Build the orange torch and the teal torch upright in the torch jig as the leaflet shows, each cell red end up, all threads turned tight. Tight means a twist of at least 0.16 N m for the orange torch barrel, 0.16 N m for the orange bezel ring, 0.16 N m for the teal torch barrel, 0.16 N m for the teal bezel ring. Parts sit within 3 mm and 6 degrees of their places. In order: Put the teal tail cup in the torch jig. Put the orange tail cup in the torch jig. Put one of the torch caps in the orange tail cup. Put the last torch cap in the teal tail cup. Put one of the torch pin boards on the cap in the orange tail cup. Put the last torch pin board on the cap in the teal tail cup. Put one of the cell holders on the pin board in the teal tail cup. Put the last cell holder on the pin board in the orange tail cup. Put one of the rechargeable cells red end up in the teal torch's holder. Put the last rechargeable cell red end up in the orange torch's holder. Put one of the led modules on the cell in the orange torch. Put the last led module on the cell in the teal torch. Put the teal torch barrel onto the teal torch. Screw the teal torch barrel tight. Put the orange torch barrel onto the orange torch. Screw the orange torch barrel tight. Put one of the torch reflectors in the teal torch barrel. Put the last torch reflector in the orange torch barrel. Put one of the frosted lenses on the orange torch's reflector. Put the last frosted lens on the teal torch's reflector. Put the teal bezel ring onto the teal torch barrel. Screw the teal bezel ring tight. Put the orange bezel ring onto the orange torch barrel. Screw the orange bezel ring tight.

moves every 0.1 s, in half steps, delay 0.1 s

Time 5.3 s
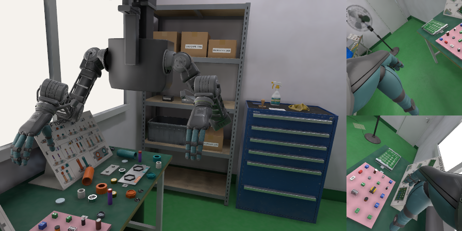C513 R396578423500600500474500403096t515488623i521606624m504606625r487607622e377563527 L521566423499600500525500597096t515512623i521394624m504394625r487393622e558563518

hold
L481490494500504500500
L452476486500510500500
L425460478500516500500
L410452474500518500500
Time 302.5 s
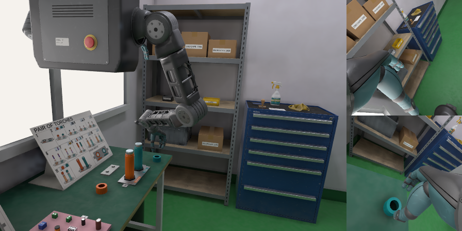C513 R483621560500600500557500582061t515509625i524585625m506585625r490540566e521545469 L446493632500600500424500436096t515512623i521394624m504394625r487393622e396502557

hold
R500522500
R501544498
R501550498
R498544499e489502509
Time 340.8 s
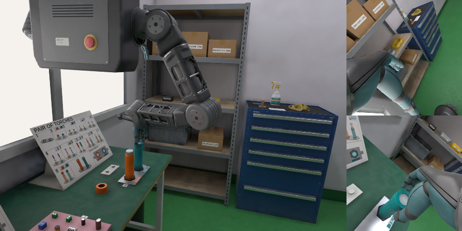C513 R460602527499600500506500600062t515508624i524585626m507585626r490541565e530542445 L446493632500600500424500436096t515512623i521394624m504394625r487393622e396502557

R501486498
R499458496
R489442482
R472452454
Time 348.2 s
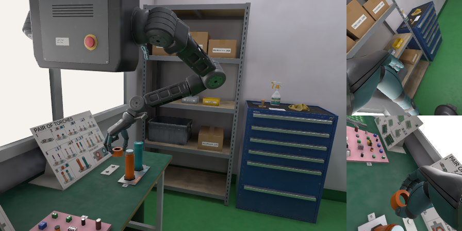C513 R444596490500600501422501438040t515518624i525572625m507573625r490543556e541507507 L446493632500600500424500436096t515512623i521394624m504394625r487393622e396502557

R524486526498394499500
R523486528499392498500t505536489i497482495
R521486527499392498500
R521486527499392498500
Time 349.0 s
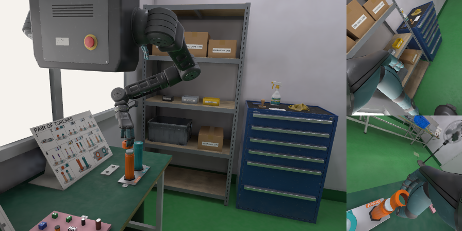C513 R453591499499600499550500413040t516517624i524572625m507572625r490543556e519505524 L446493632500600500424500436096t515512623i521394624m504394625r487393622e396502557

R508518515502456499500
hold
R501502502501496498500
R500502500501500498500t502536488
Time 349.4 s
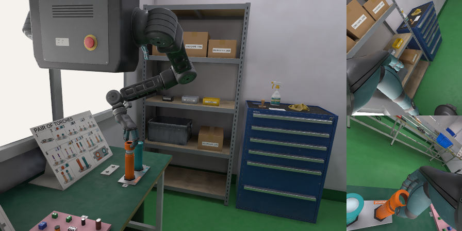C513 R455594501500600500571500429040t516517624i524572625m507572625r490543556e514509523 L446493632500600500424500436096t515512623i521394624m504394625r487393622e396502557

hold
R500504500
R500508500496500501500
R498514501495500503500
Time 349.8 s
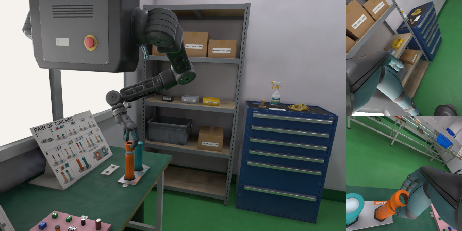C513 R455594501500600500571500429040t515518624i524572625m507573625r490543556e514509523 L446493632500600500424500436096t515512623i521394624m504394625r487393622e396502557

R498516501e504518487
R500518500e505524483
R501518498e505524483
R502514501e503516490
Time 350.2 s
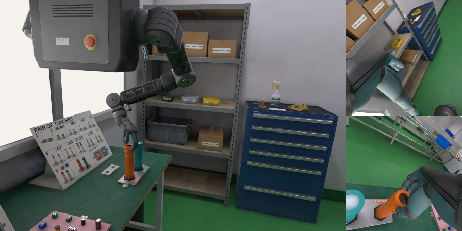C513 R455598501499600497571499429040t515518624i524572625m507573625r490543556e514513520 L446493632500600500424500436096t515512623i521394624m504394625r487393622e396502557

hold
hold
hold
hold
R498504499
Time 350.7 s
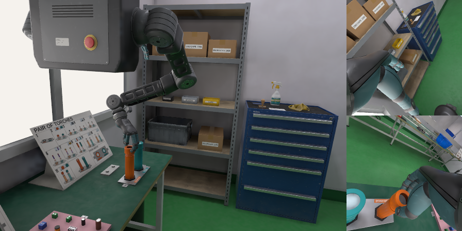C513 R455599501499600498571499429040t515518624i524572625m507573625r490543556e515514520 L446493632500600500424500436096t515512623i521394624m504394625r487393622e396502557

R498508501
R498510501
R500510500
R500508500
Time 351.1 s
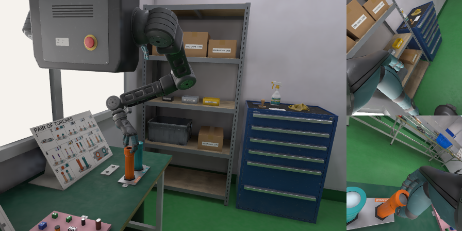C513 R455601501499600498571499429040t515518624i524572625m507573625r490543556e514515520 L446493632500600500424500436096t515512623i521394624m504394625r487393622e396502557

R500504500
hold
hold
R500502500502520499500
R498502499505544497500
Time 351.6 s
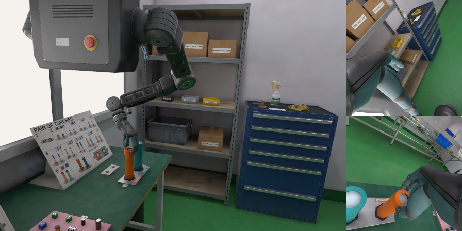C513 R455601501500600498568499426040t515518624i524572625m507573625r490543556e514515519 L446493632500600500424500436096t515512623i521394624m504394625r487393622e396502557

R498502499504574499500
R496502499502598501500
R500502500500610500500
R499502502500612500500e583508435
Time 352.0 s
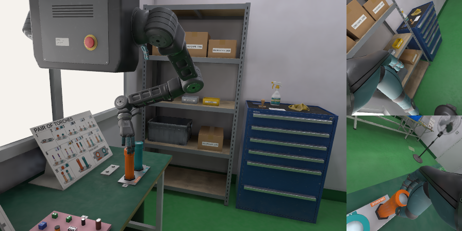C513 R454601501501600499512499401039t515518624i524572625m507573625r490543556e527519510 L446493632500600500424500436096t515512623i521394624m504394625r487393622e396502557

R498502501501614502500
R498502501501614502500
R499504502502614501500
R499504504502614501500e568492409
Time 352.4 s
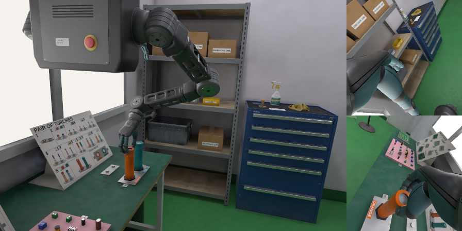C513 R454601501500600500437500422040t515518624i524572625m507573625r490543556e543519494 L446493632500600500424500436096t515512623i521394624m504394625r487393622e396502557

R499502504502614501500
R501504502501612502500
R502504501501608502500
R502502501502602501500
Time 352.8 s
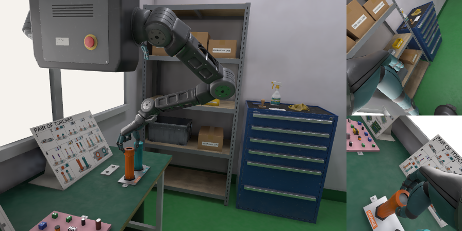C513 R454601502500600500401500490040t515518624i524572625m507573625r490543556e553518475 L446493632500600500424500436096t515512623i521394624m504394625r487393622e396502557

R499502502500598500500
R499504502502596501500
R502504501502594501500
R502504501502596501500
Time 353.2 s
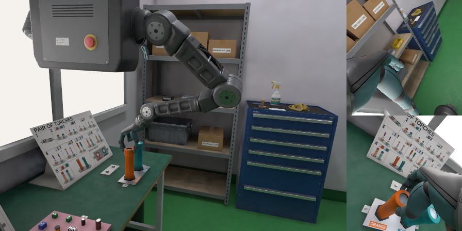C513 R454601502500600499416500554040t515518624i524572625m507573625r490543556e551525452 L446493632500600500424500436096t515512623i521394624m504394625r487393622e396502557

R502504501502600501500
R502504501502606499500
R504504501501610498500e393548394
R504504501501614498500
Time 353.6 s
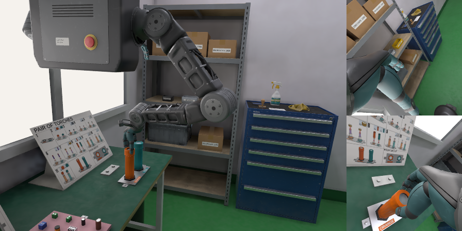C513 R454601502499600500464500593040t514518624i524572625m507573625r490543556e540531434 L446493632500600500424500436096t515512623i521394624m504394625r487393622e396502557

R504504501501614498500
R501504498501614498500e351534440
R502504499501614498500
R502504499501614498500
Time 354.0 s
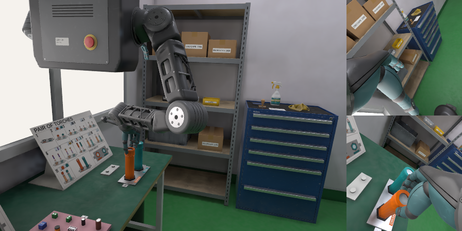C513 R455601502499600500551500586040t514517624i524571625m507573625r490543556e506541416 L446493632500600500424500436096t515512623i521394624m504394625r487393622e396502557

R501504496501608498500e354514495
R499502496501570498500
R501502498499528498500
R502502499498506499500
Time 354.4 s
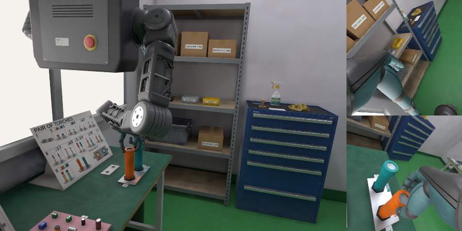C513 R455601502500600500586500551040t514518624i524571625m507573625r490543556e486542415 L446493632500600500424500435096t515512623i521394624m504394625r487393622e396502557

hold
Rt503528493i498487497m499485495
Rt501510499i499496500m500495499
R500502500500498500500t500499500i500501500m500501500
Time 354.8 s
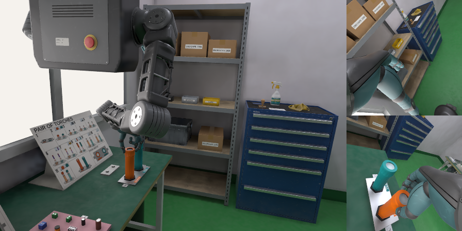C513 R455601502500600500587500550040t514517624i524572625m506573625r490543556e486543415 L446493632500600500424500436096t515512623i521394624m504394625r487393622e396502557

Rt500497500i500503500m500503500
Rt500496500i500505500m500505500
Rt501492500i500512500m500511500r500498504
R500500500500492500500t501494500i500509500m500508500r500497506
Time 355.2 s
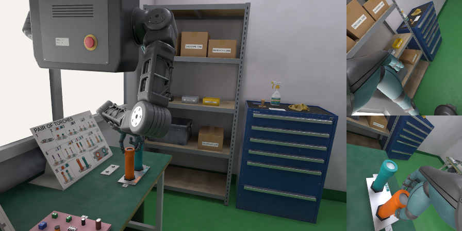C513 R455602502500600500586500551048t514513624i524576625m506577626r490543556e486543415 L446493632500600500424500436096t515512623i521394624m504394625r487393622e396502557

R499500502500458500500t501498500r500497507
R497500503500420500500r500499506
R499500502500400500500i499500500e638488511
R498500499500394500500t500501500
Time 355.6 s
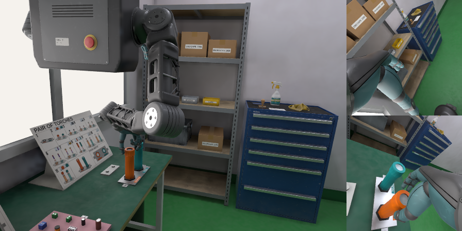C513 R454602502500600500562500579059t515509624i524584625m506584625r490540564e496542415 L446493632500600500424500436096t515512623i521394624m504394625r487393622e396502557

R498500499500392500500r500501501
R498500499500392500500e642466556
R500500500499392502500r500500501
R500500500499392502500
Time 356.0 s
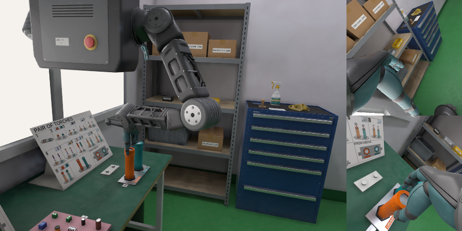C513 R454602502501600500481500598059t515510624i523584625m506584625r490540566e532535426 L446493632500600500424500435096t515512623i521394624m504394625r487393622e396502557

R500498500499394502500
R498498499499396502500
R500498500499400502500
R500500500499404502500
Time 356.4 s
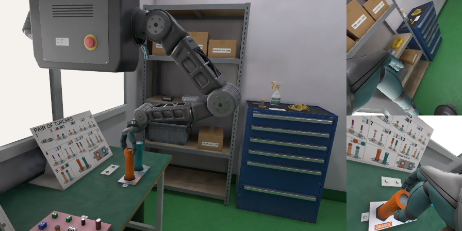C513 R453602502500600501425500567059t515510624i523584625m506584625r490540566e546529441 L446493632500600500424500435096t515512623i521394624m504394625r487393622e396502557

R502500499498404501500
R502500501498404499500
R502500501498400499500
R501500498498396499500
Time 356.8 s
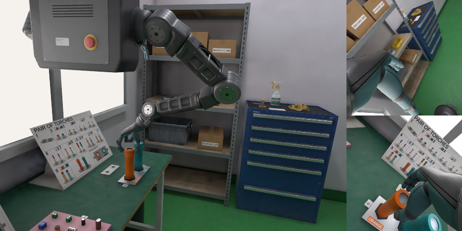C513 R454602501501600501400501496059t515510624i523584625m506584625r490540566e554519472 L446493632500600500424500436096t515512623i521394624m504394625r487393622e396502557

R500498500498392501500
R500498500498392501500
R499498498498392499500
R501500498499390498500
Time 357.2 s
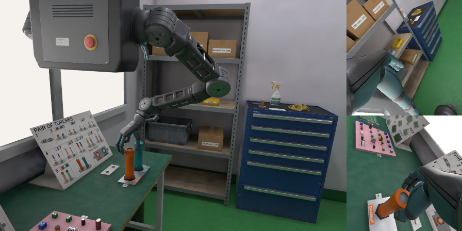C513 R454602501500600501430500429059t515510624i523584625m506584625r490540566e545518493 L446493632500600500424500436096t515512623i521394624m504394625r487393622e396502557

R500500500499390498500
R502500501498390499500e419496585
R500498500498392499500
R502498501501392498500
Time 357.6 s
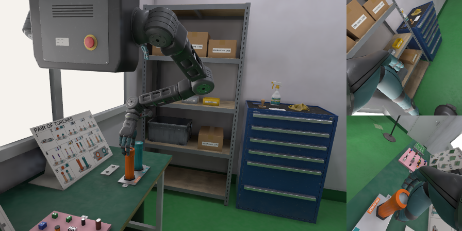C513 R455602501499600500499500400059t515510624i523584625m506584625r490540566e530517509 L446493632500600500424500436096t515512623i521394624m504394625r487393622e396502557

R502500501501392498500
R501500502501390498500e415484555
R499500502499410498500
R499498502501452498500
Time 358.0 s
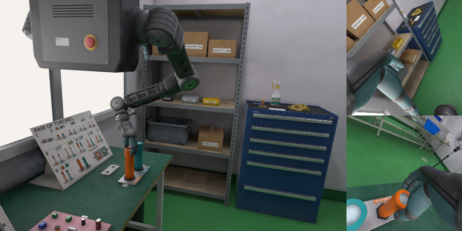C513 R455602501499600500561500421059t515510624i523584625m506584625r490540566e518516518 L446493632500600500424500436096t515512623i521394624m504394625r487393622e396502557

R502500501501486498500
hold
hold
hold
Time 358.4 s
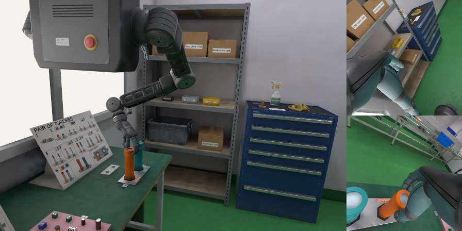C513 R455602502500600500571500429059t515510624i523584625m506584625r490540566e513514520 L446493632500600500424500436096t515512623i521394624m504394625r487393622e396502557

Rt500505500i500495500m500495500
hold
R498500499500502500500t500505500i500495500m500495500
Rt500504500i500495500m500495500
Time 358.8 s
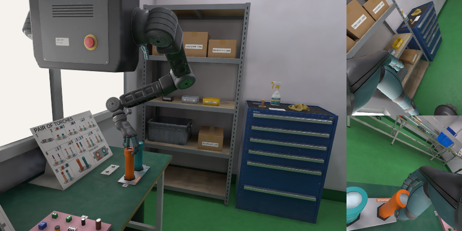C513 R455602502500600500570500429050t515514624i523579625m506579626r490540566e513514520 L446493632500600500424500436096t515512623i521394624m504394625r487393622e396502557

R500500500500502500500t500504500i500495500m500495500
R500500500500502500500t500504500i500495500m500495500
R500500500500502500500t500499500i500495500m500498500
R500500500500502500500t500506500i500497500m500497499
